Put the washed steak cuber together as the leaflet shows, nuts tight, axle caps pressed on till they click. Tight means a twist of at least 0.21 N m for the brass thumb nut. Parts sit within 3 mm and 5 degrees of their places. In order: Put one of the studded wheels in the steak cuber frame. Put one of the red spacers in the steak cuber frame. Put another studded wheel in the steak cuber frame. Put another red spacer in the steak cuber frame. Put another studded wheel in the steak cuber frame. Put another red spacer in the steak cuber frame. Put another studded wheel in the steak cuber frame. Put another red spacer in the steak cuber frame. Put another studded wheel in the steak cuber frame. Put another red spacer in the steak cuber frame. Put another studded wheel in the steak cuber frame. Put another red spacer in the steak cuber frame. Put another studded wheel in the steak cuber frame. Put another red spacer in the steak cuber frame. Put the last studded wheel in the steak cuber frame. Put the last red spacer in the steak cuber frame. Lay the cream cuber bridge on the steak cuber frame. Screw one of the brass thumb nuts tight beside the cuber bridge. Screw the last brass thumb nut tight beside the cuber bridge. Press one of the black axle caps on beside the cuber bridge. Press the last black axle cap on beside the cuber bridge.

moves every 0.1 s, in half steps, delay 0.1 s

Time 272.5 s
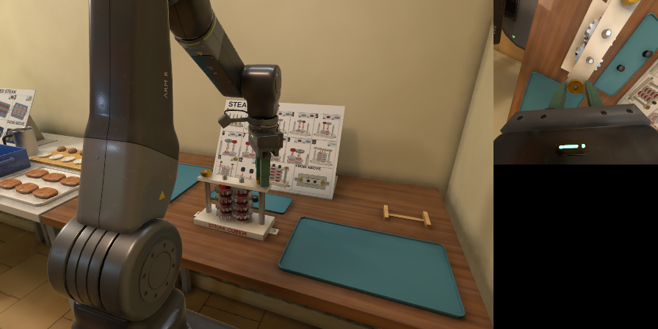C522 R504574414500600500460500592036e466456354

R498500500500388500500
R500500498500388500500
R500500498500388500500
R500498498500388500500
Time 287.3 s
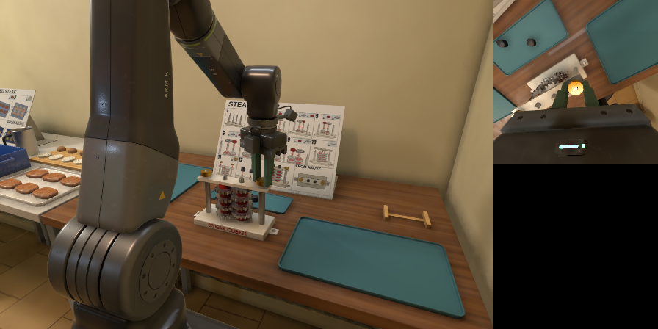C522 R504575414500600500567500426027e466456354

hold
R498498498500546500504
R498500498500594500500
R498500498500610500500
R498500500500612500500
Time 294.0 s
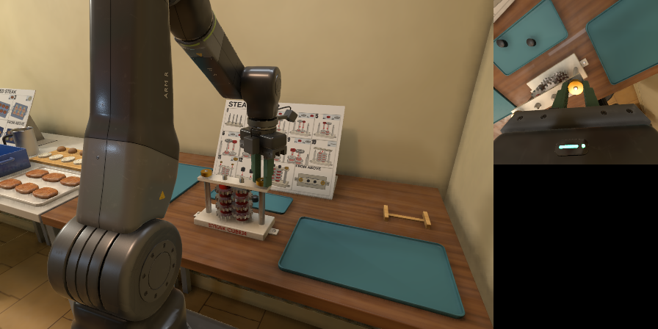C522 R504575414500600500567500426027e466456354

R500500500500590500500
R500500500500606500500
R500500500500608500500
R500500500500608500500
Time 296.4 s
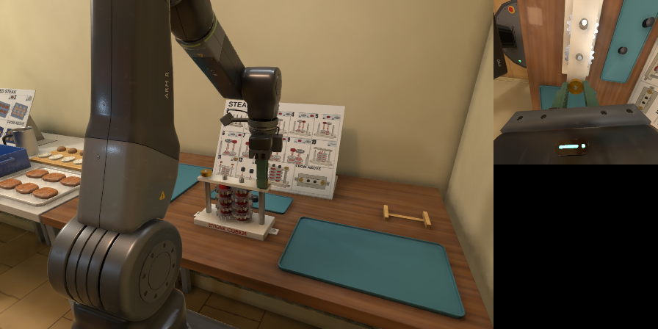C522 R504575413500600500518500598027e466456355

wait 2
R498498500500528500500
R498498500500552500500
R500500500502538500500
R500500500500516500500
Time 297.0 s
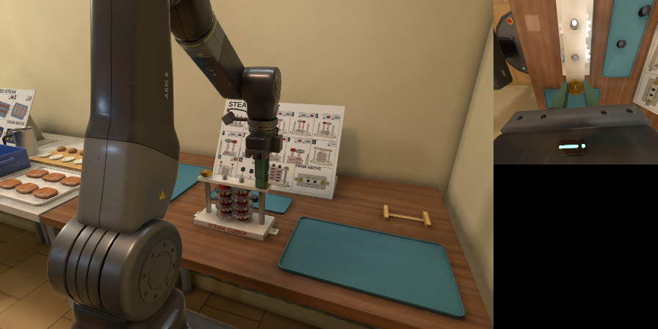C522 R504575413500600500539501592029e466456355

hold
hold
R500500500502502500512
hold
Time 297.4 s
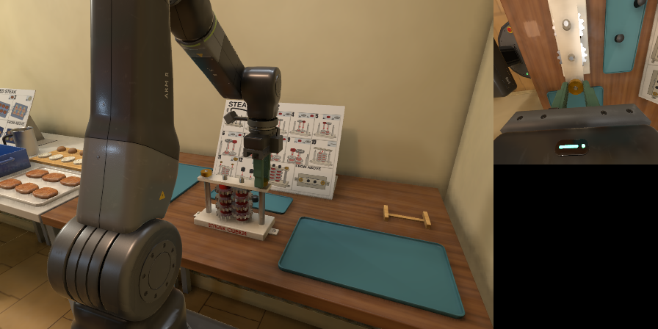C522 R504575413500600500541500591028e466456355

hold
hold
hold
hold
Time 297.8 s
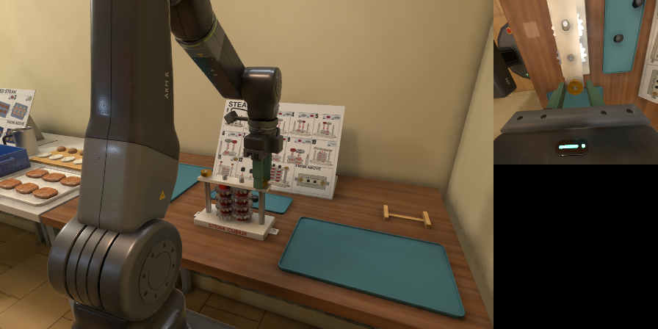C522 R504575414500600500542500591040e466456355

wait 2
R500482500
R499466506
R494462534
R491472563498498500495
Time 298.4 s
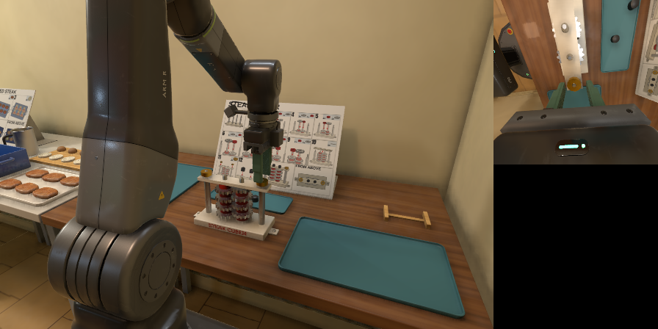C522 R503570417500600501542500591040e465456353

R490500582
R490532585
R491558576
R493572566502498500500
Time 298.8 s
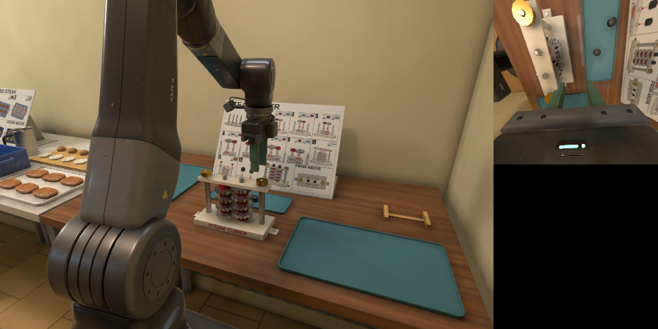C522 R501575435500600499541501591035e467462369

R495580556
R493582552
R494576546
R493568539502498500500
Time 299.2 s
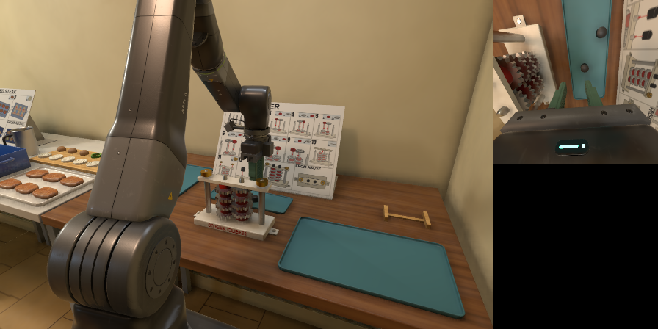C522 R500593446500600499540501591035e470471386

R496548526
R498528514
R499510506
R500502502
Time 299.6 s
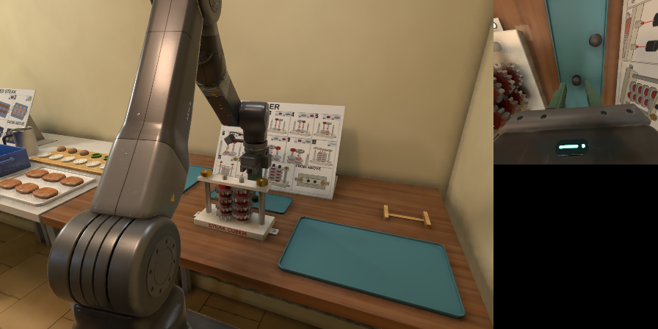C522 R500600451500600500540501592035e470476392

hold
hold
R500510500
R498522502500500498500
R498526502
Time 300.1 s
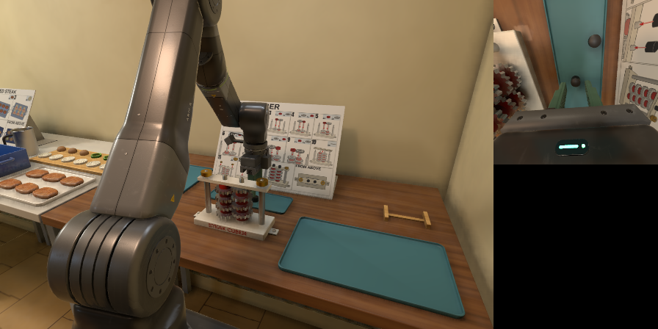C522 R500602451500600500540500592035e471478394

R498522500
R500512498
hold
hold
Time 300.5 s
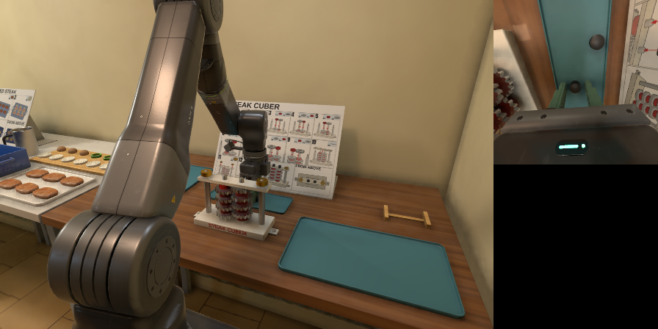C522 R499606451500600500540500592035e471479396

R500498498500500500474
hold
hold
hold
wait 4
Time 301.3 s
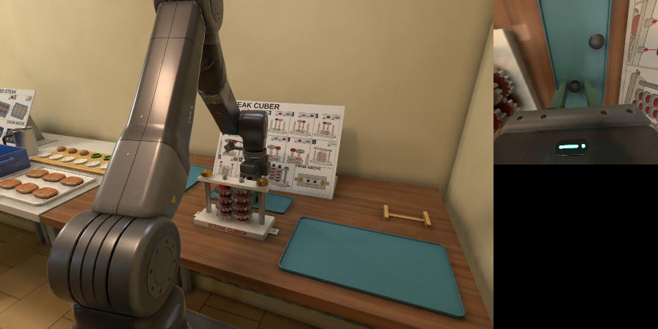C522 R499606451500600500540500592020e471479396

hold
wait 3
R498482500
R498462498
R494436489
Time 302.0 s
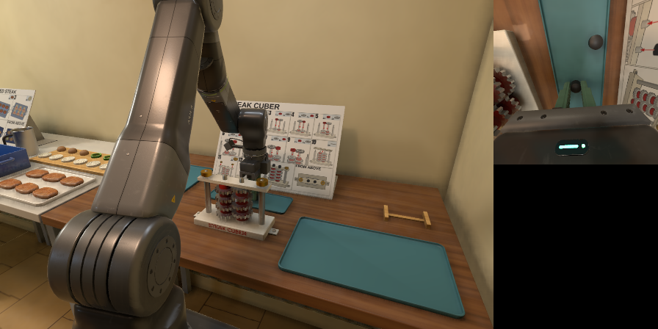C522 R499602451500600500540500592019e470477393

R487416480
R477410466500498500500
R471414455
R468416450
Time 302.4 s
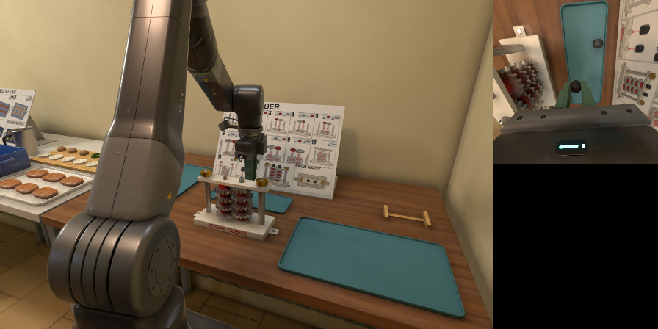C522 R495584445501600500539499592019e466466379

R467418446
R463426441500498502500
R460438436
R458466434500498500500
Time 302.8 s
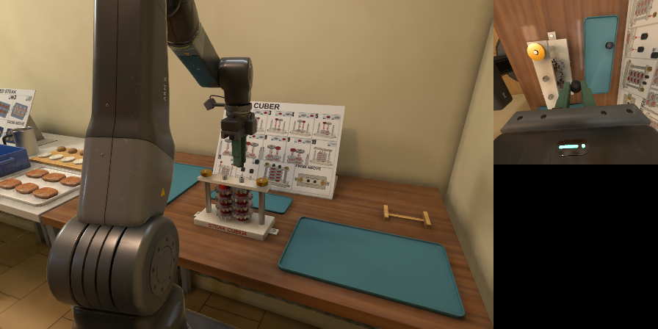C522 R487568433500600501538499592019e461458360

R460492438498498500500
R473510457
R486516477
R493512491
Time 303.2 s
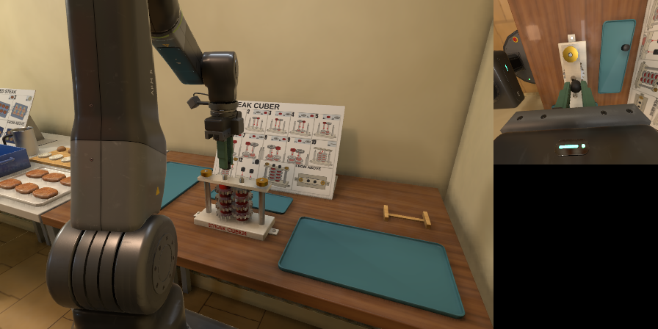C522 R481569423500600500537500593019e458455352

hold
R500500498
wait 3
R500500500
hold
R502500500
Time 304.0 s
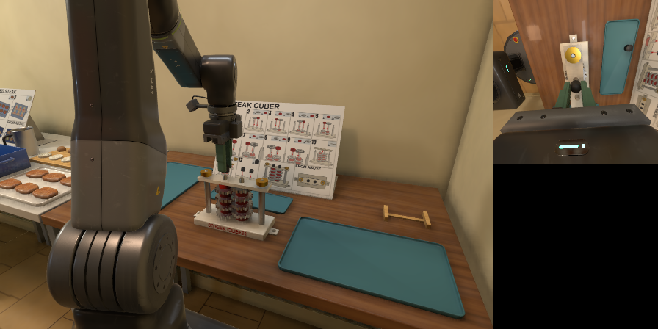C522 R480570423500600500537500593019e458455352

hold
hold
hold
R496504497
R494512499
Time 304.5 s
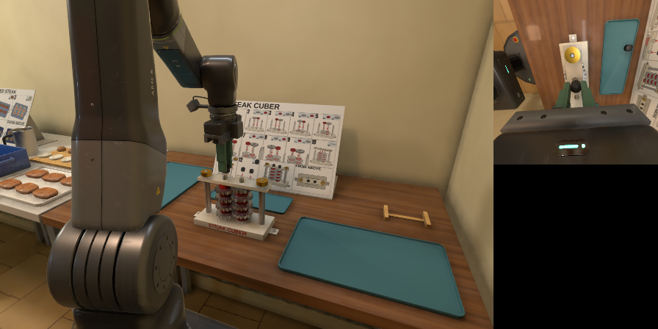C522 R480570423500600500537500593019e458455353

R496516499
R500518498
R500518498502500500500
R500516498
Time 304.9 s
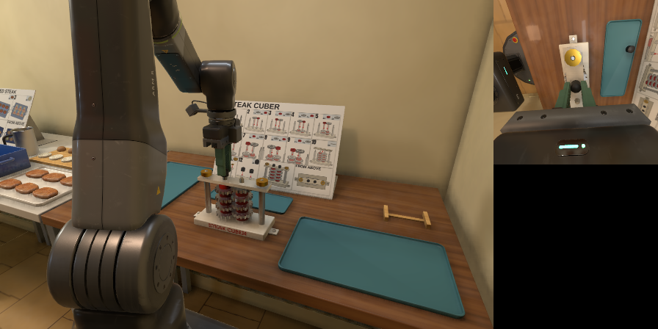C522 R480573423500600500537500593019e458456355

R500512498
R500510500
R500510500
hold
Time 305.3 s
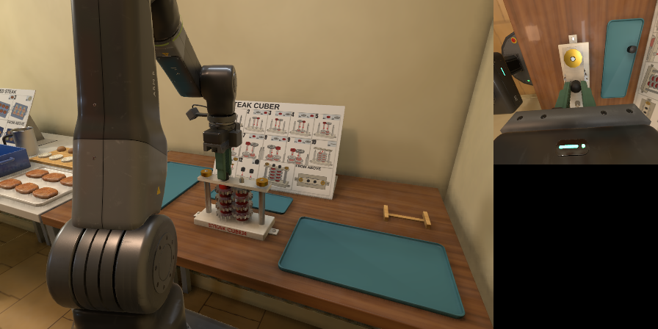C522 R480575423500600501537499593019e458456356

R500506500
R500502500
R500498500
R500496500
hold
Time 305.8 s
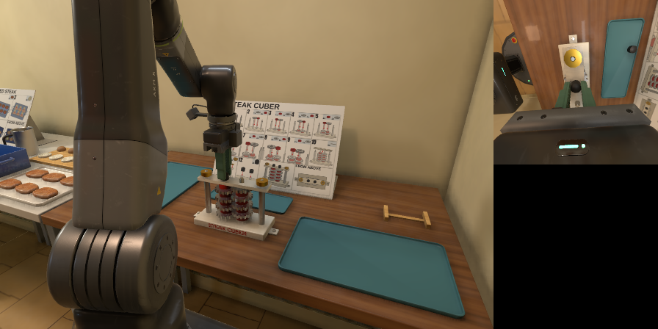C522 R480575423500600500537500593019e458456356

hold
R500494500500498500512
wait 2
R500496498
hold
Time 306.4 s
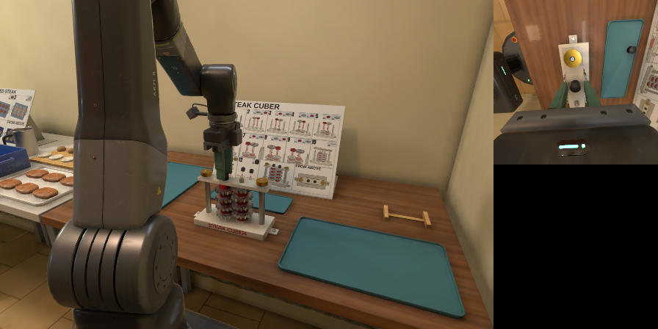C522 R480574423500600500537500593031e458456355

hold
hold
R500482500
R502466511
R505468541
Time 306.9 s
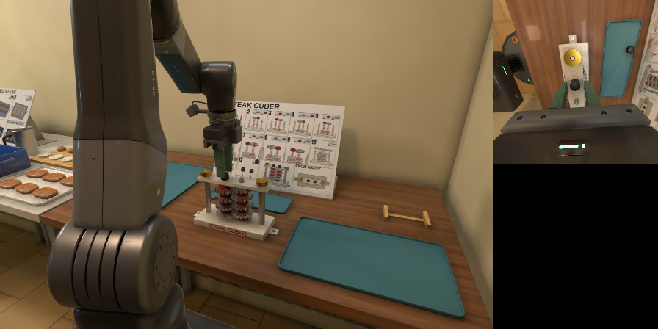C522 R480570424500600500537500593031e458456354

R510484575500500500503
R513514591
R513538591
R510558585
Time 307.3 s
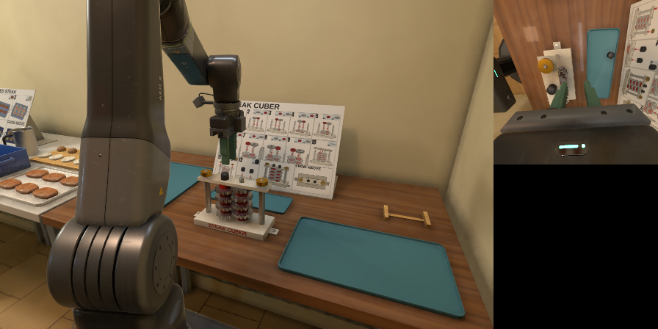C522 R483572442500600500537500593034e460461369

R509570577
R510574573
R510574571
R509572564
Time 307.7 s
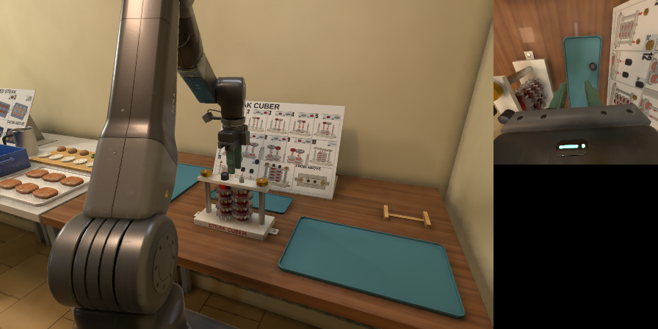C522 R485588459500600499536501593034e462473389

R507566554
R504550535
R503532519
R501512506
